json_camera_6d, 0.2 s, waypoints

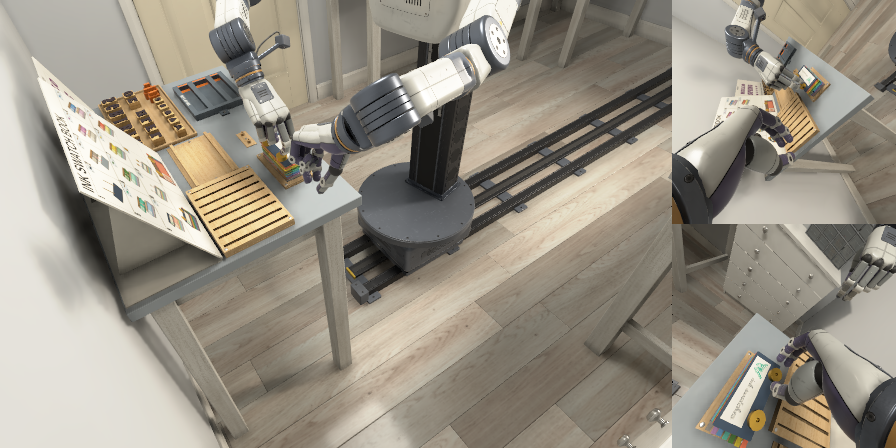R -120 -177 970, 6 68 73, 57 57 -59, 32, tips 15 23 124, 24 70 126, 6 70 126, -10 40 66, -21 39 59. L -31 -73 749, -25 72 64, 54 66 -53, 13, tips 15 -33 125, 24 -60 125, 7 -61 126, -10 -40 66, -21 -39 60. Base. Camera 1467, -6 -69 -72
{"right": {"position": [-0.120, -0.177, 0.970], "rotation": [0.816, -0.455, 0.356, 0.575, 0.571, -0.586], "gripper": 0.032, "thumb": [0.015, 0.023, 0.124], "index": [0.024, 0.070, 0.126], "middle": [0.006, 0.070, 0.126], "ring": [-0.010, 0.040, 0.066], "little": [-0.021, 0.039, 0.059]}, "left": {"position": [-0.031, -0.073, 0.749], "rotation": [0.803, -0.214, 0.556, 0.540, 0.656, -0.527], "gripper": 0.013, "thumb": [0.015, -0.033, 0.125], "index": [0.024, -0.060, 0.125], "middle": [0.007, -0.061, 0.126], "ring": [-0.010, -0.040, 0.066], "little": [-0.021, -0.039, 0.060]}, "base": [0.000, 0.000, 0.000]}

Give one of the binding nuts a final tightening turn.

{"right": {"position": [-0.120, -0.164, 0.978], "rotation": [0.671, -0.566, 0.479, 0.739, 0.456, -0.496], "gripper": 0.032, "thumb": [0.015, 0.023, 0.125], "index": [0.024, 0.070, 0.126], "middle": [0.006, 0.070, 0.126], "ring": [-0.010, 0.039, 0.065], "little": [-0.021, 0.039, 0.059]}, "left": {"position": [-0.032, -0.074, 0.749], "rotation": [0.803, -0.214, 0.556, 0.540, 0.657, -0.526], "gripper": 0.014, "thumb": [0.015, -0.032, 0.125], "index": [0.024, -0.060, 0.125], "middle": [0.007, -0.061, 0.126], "ring": [-0.010, -0.040, 0.066], "little": [-0.021, -0.039, 0.060]}, "base": [0.000, 0.000, 0.000]}
